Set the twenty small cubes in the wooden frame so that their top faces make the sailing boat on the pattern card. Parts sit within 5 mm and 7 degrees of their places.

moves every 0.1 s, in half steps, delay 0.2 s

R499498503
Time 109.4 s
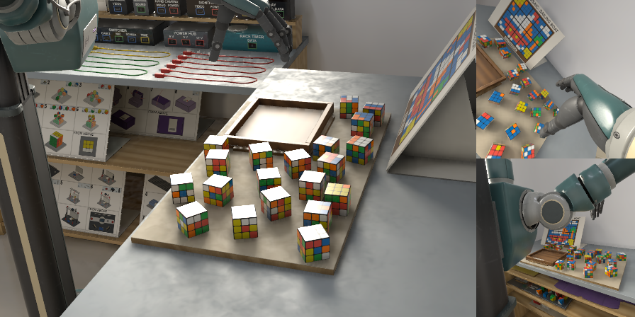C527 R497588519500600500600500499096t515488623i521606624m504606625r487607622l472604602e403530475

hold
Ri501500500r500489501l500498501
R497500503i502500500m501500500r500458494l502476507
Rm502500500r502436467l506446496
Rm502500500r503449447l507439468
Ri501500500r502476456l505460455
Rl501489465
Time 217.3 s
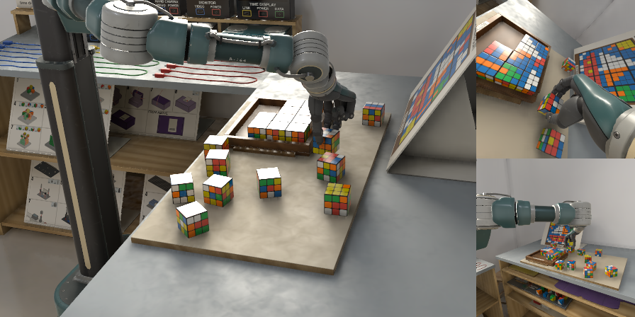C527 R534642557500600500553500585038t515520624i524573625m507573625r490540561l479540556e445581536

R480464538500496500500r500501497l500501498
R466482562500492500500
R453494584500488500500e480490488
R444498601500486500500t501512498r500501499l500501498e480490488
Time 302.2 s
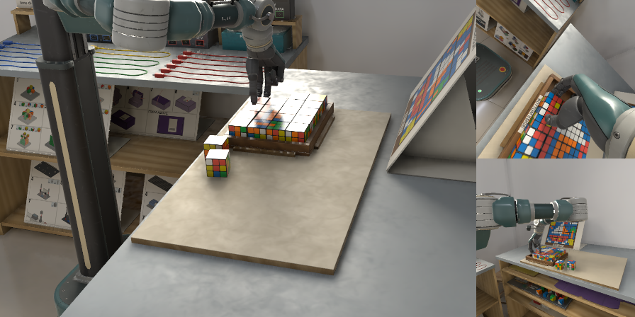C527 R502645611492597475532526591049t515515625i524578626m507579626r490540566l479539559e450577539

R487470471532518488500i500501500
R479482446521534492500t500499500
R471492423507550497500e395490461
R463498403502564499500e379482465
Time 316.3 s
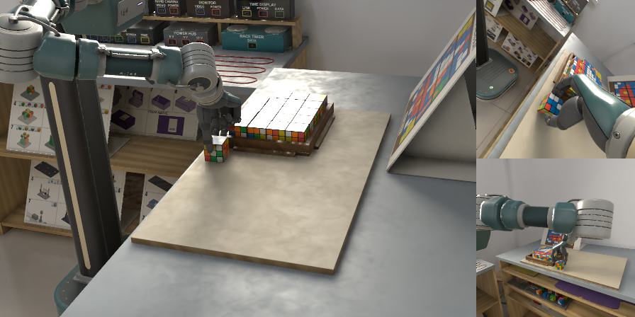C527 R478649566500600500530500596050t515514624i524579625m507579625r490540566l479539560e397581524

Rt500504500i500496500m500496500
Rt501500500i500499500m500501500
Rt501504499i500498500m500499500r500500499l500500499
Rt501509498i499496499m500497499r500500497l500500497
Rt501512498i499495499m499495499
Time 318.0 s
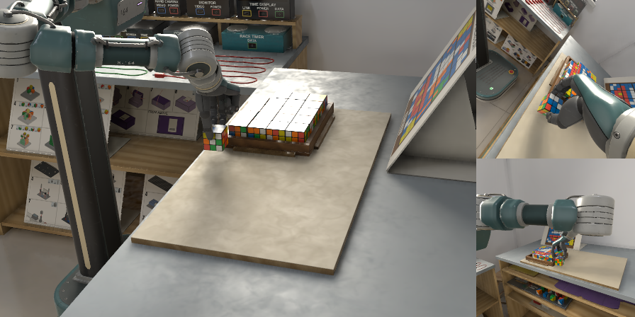C527 R477640566500600500529500596038t514521624i524573625m506574625r490541557l478541552e396578524

R531484563501454502500
R541496585501436502500
R549500601500424500500e648506523
R551500611500418500500
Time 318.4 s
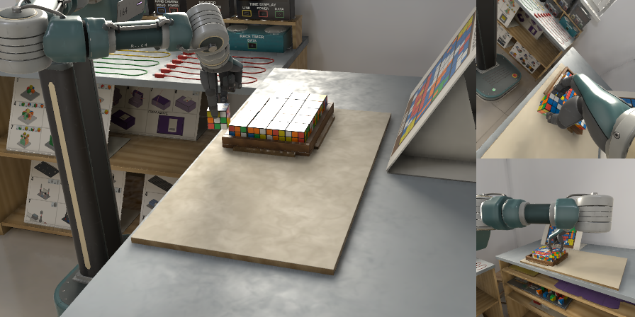C527 R480632572500600500512500599038t514521624i524573625m506574625r490542556l478541551e405578524

R552498613500416500500
R552500613500416500500
R551500611500416500500e652502594
R549504605500422500500
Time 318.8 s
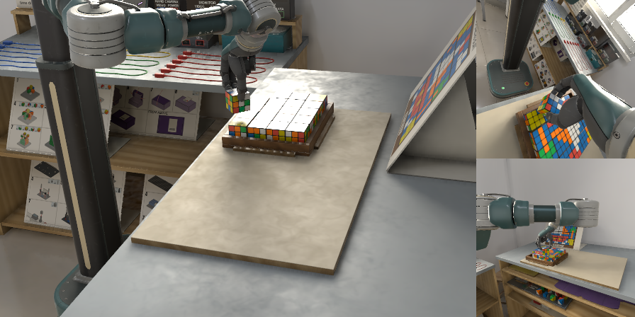C527 R491632593500600500458500591038t514521624i524573625m506574625r490542556l478541551e437580531

R543506597499430498500
R534508579499442498500
R525506559499456498500t502511499i499493499r499501499l500501499
R516504537500472500500
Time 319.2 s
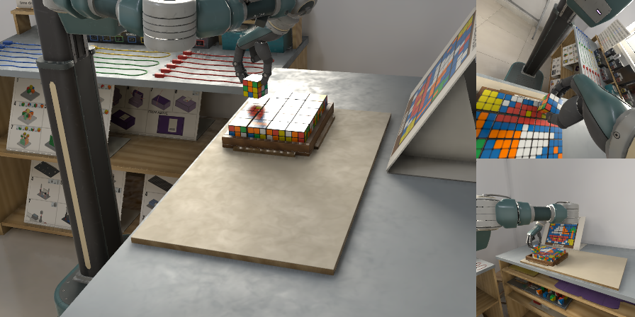C527 R501633614500600500417500555038t514521624i524573625m506574625r490542556l478541551e464581551

R508502521500484500500
hold
R500500504
hold
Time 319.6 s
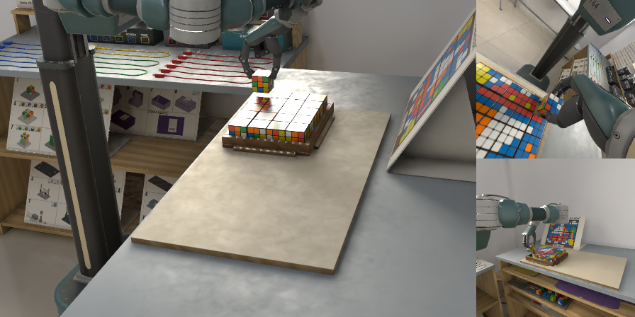C527 R505634622500600500406500534038t515520625i524573626m506573625r490543555l478542551e473582562

hold
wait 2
R499504503
R499510503e501500502
R499520503e497504499
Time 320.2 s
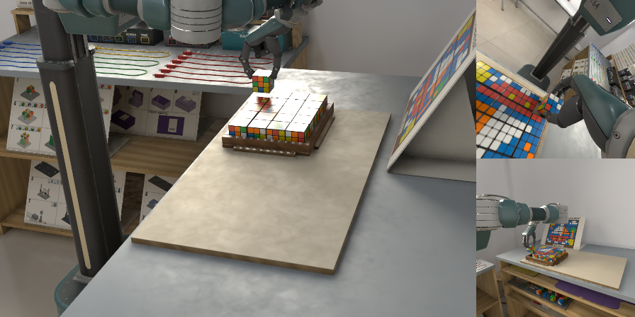C527 R505634622500600500406500534038t515520625i524573626m506573625r490543555l478542551e473582563

R499526503e498510501
R499528498e498514501
R502520495499500498500
R500514496
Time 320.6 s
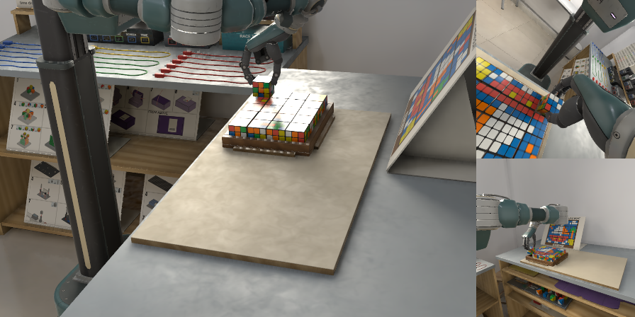C527 R505639622500600500406500534038t515520625i524573626m506573625r490543555l478542551e473583563

R500510500t500511498
R499510503
R499512503
R499512503
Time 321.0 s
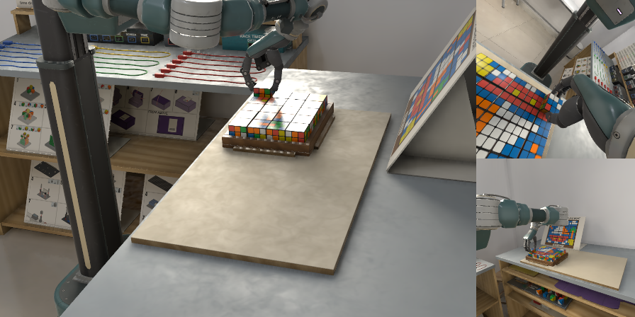C527 R506642621501600500406501534038t515520625i524573626m506573625r490543555l478542551e473584563

R499508503
R501504502499500496500
R501504502497500493500t501508498i499495499m500496499
R502504499496500491500t500503500i500498500m500499500
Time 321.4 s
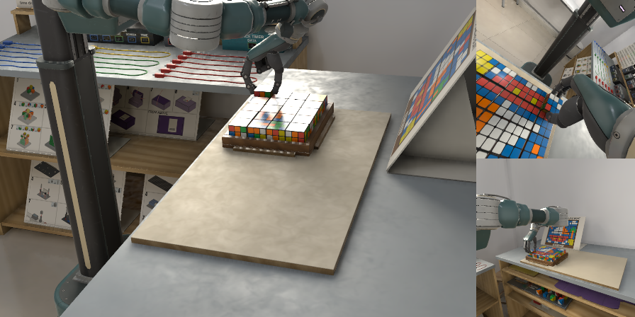C527 R506643621501600500406501534038t515521625i524573626m506573625r490543555l478542551e473586563

R502504499496500491500t500499500i500501500m500501500
R502504499496500491500t500498500m500501500
R503504501496500489500t500497500i500501500m500501500
R499504503495500487500i500501500m500501500
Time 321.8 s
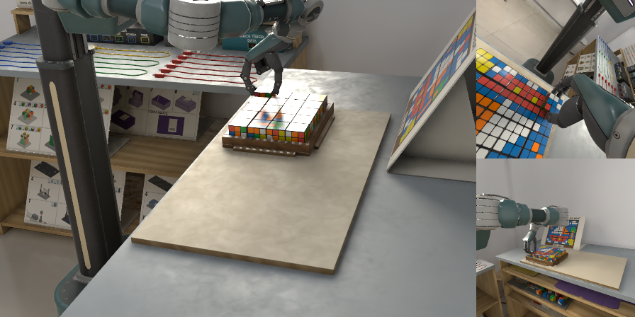C527 R506644621507600497406508534040t515520625i524575626m506575625r490543555l478542551e472585562

R497504503494500485500
R496504501494500483500t500498500
R497504503495500482500t500498500
R497504503496500484500t500499500m500499499e494488490
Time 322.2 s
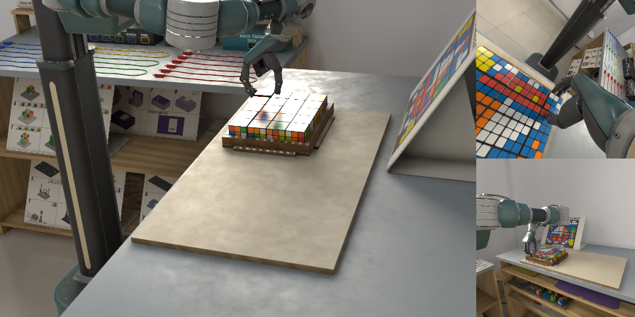C527 R507645621516599494407517533044t515518625i524577626m506577625r490543555l478542551e471584561

R497502503495500487500t500496500i500501499m500502499
Ri500502499m500504499r500499502l500499501
R499502503t500498500m500504500r500498506l500499504
Rm500502501r500499505l501498504
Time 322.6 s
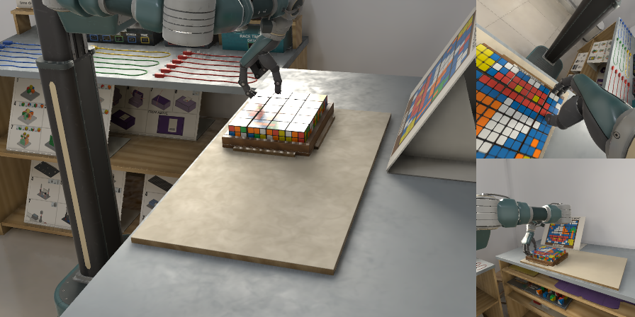C527 R506645621526596491410528533048t515515625i524578625m506579625r490543555l478542551e470582559

Rm500499501r500499507l501498506
hold
Rm500498500r500499504l501499504
Rr500500502l500500502
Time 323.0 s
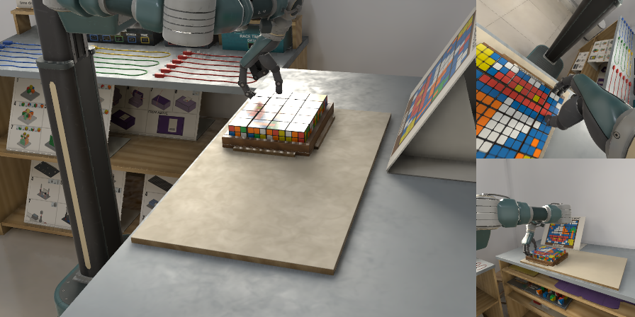C527 R507646621526596490410528533051t515514624i524580625m506581625r490541563l478540556e470582559

hold
Rr500500501l500500501
R499490503
R499474503
R498456501500504500500t500494500i500506501m500506500
R497442497500510500500t500489500i500511501m500511500
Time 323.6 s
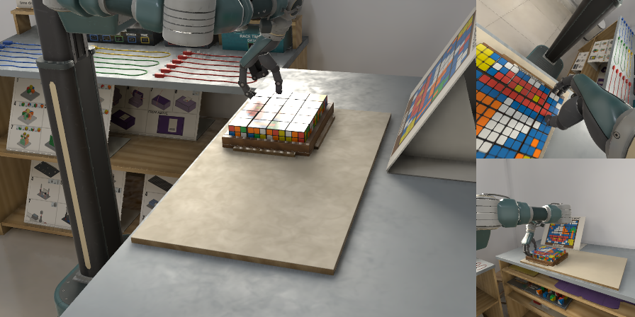C527 R506645621526596491410528533051t515514625i524580625m506580625r490540566l478539560e470582559

R494442490501522502500t501486500i500513500m500514500
R488456481501536504500
R484470474502550506500e468484461
R482474469504560505500t500498500i500502500
